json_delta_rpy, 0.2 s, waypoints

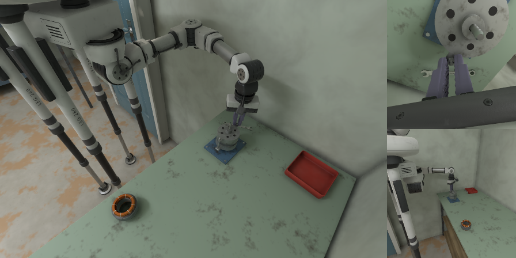R 690 133 111, 1 1 -100, -93 -36 -1, 10. Base. Camera 751 -406 624, -29 61 -74, 90 44 1

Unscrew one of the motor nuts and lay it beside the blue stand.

{"arm": {"position": {"x": 0.8, "y": -0.5, "z": 0.0}, "rotation": {"roll": -0.4, "pitch": -0.3, "yaw": 29.5}, "grip": 0.07}, "base": {"forward": 0.2, "left": -0.1, "turn_left": 0.0}}
